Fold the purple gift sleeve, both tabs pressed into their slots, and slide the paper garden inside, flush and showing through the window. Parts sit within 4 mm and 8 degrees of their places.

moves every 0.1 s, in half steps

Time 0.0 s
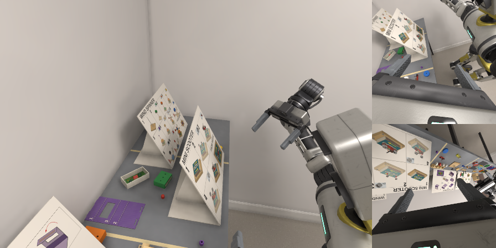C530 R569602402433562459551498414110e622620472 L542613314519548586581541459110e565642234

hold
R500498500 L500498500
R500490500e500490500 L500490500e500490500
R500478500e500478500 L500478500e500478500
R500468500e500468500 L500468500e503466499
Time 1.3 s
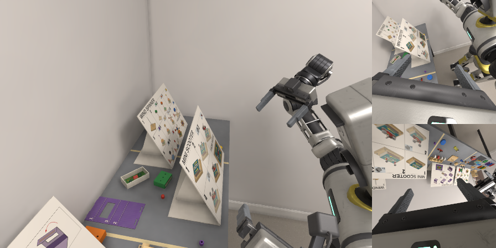C530 R569581402433562459551498414110e621599471 L542593314519548586581541459110e564623235

R500464500e500464500 L500464500e500464500
R500462500e500462500 L500464500e500464500
R500462500e500462500 L500462500e501462498
R500464500e502462501 L500464500e503462499
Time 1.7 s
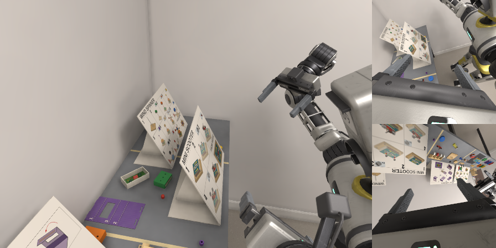C530 R569573402433562459551498414110e621591471 L542585314520548586581541459110e564615235

R500462500e500460500 L500460500e500462500
R500458500e500458500 L500458500e499458502
R500460500e500460500 L500460500e503458499
R500460500e500462500 L500462500e501460498
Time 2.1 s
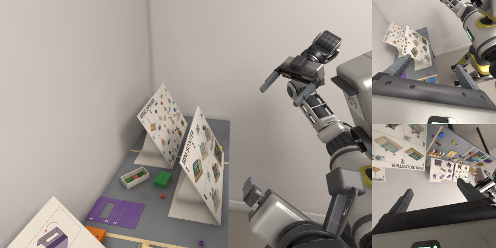C530 R569564402433562459551498414110e621583471 L542576314520548586581541459110e564606235

R500464500e500464500 L500464500e501464498
R500464500e500464500 L500464500e500464500
R500464500e502464501 L500464500e500464500
R500462500e500462500 L500462500e500464500
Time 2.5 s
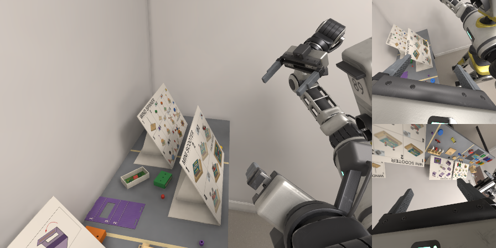C530 R569556402433562459551498414110e621575471 L542568314519548586581541459110e564598235

R500462500e500462500 L500462500e501462498
R500464500e500462500 L500464500e503462499
R500466500e501464503 L500466500e503462497
R500472500e505468504 L500472500e511462494
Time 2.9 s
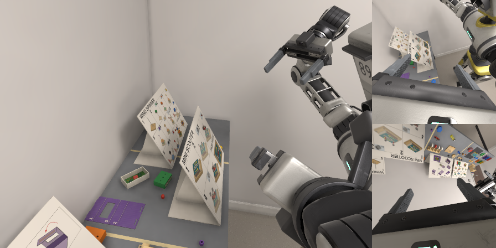C530 R569549402433562459551498414110e621567472 L542561314520548586581541459110e564590235

R500482500e505478504 L500482500e510474493
Le503490499
hold
hold
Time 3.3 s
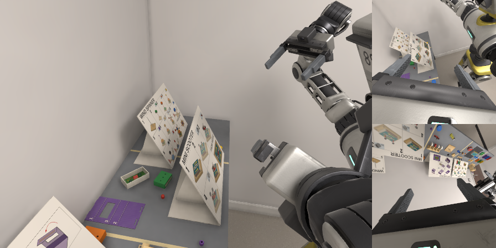C530 R569547402433562459551498414110e622564472 L542558314519548586581541459110e566587234

hold
hold
B500500499
B504500493
B511500480
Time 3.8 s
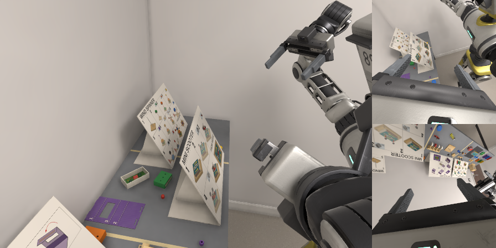C530 R569546402433562460550498414110e622564472 L542558314520548586581541458110e564587235

B519499466
L496500505 B525499453
R498500504 B531499442
R501500503 L499500502 B535498433
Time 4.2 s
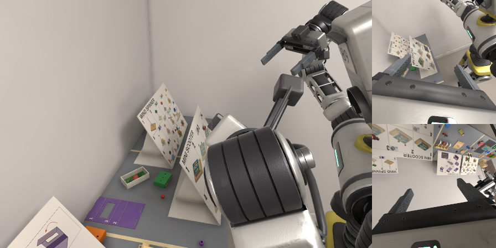C530 R568546414428562469539498408110e629564476 L529558331531548582575541448110e540587249

B539497428
B540497426
B539497427
B537498430
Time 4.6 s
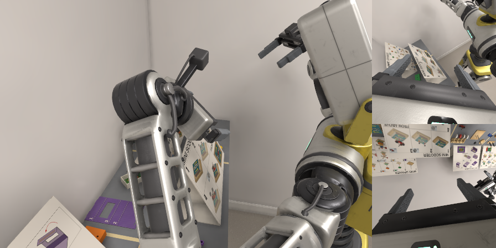C530 R568546432424562483520498402110e643564481 L514558357546548575563541434110e506587279

B534498436
B529498445
B523499456
B516500469
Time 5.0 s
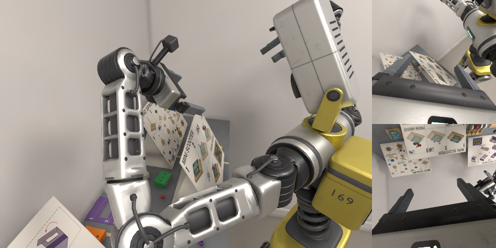C530 R572547449422562498501498400110e653564483 L504558387560548564549541423110e484587306

B509500483
R499498497 L500498496
R499498497 L502498496
hold
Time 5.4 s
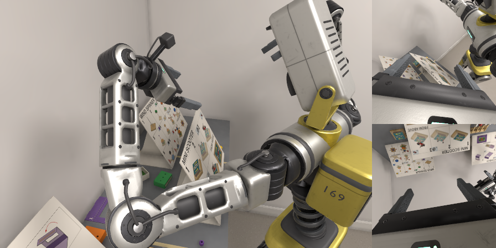C530 R573546451422562501498498400110e655564483 L504558391562548562547541422110e481587311

hold
hold
hold
hold
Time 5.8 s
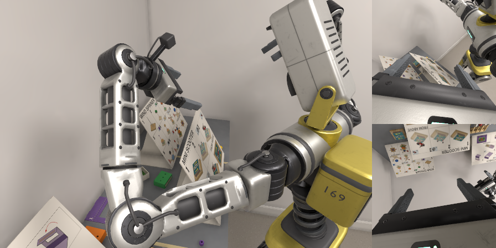C530 R573546451422562501498498400110e655564483 L504558390562548562547541422110e481587311

R495504496488502497460 L490514502492494499460
R491510492477502492460 L479530504480486496460
R483516488464504488460 L464548506471478492460
R480516485454508484460 L454560506465472491467
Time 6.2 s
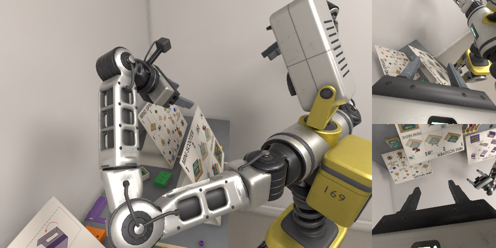C530 R571548450425566492496483402070e652564484 L499564391558554562555529422068e481587310

R480516485451510483460 L451566507460468491500
R481514483451510483500 L451568507460464491500
R482512486450510480500 L450568509462462492500
R481508487454510480500 L451566507464462493500
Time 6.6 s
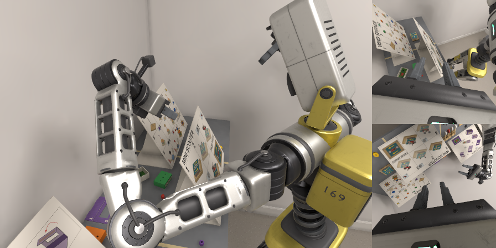C530 R567551446433569472484450415030e648565485 L489578393547567558575504435043e482588309

R488506493473508488500 L451566507466462494500
L449566506467460494500
L451564507469458495500
L451564507471456496500
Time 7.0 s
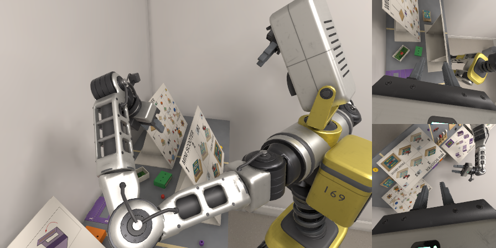C530 R566552445436568466478441423030e647566486 L478592394534579551591486461043e481589310

L451566507473456497500
L451564507475456498500
L449564506475454498500
L449564506477452498500
